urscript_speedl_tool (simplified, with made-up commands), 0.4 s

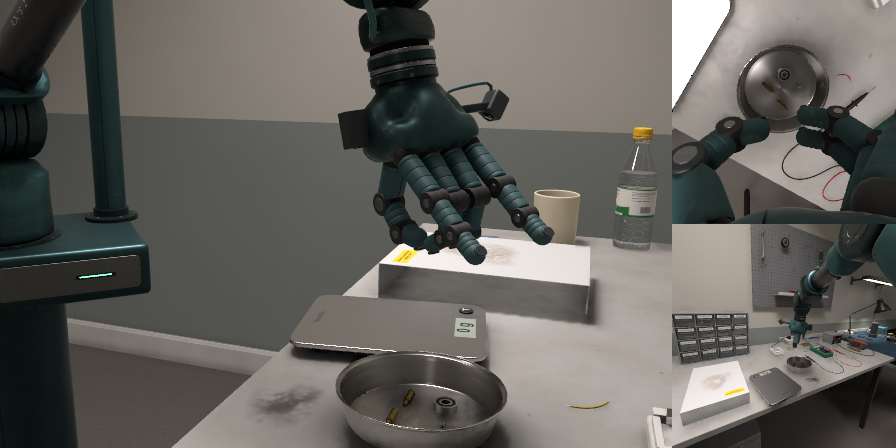R 87 156 584, 18 97 -13, 47 -20 -86, 21, tips 0 -21 128, 35 100 131, 12 18 131, -12 18 131, -35 100 131. Camera 1064, 0 22 97, 100 -1 0

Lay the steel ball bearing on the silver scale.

speedl(in_tool([-0.030, 0.035, 0.143, 0.42, -0.17, -0.06]), a=5)
rq_move(214)
set_thumb([0.000, 0.000, 0.000])
set_index([0.000, 0.000, 0.001])
set_middle([0.000, 0.000, 0.000])
set_ring([0.000, 0.000, 0.000])
set_little([0.000, 0.000, 0.000])
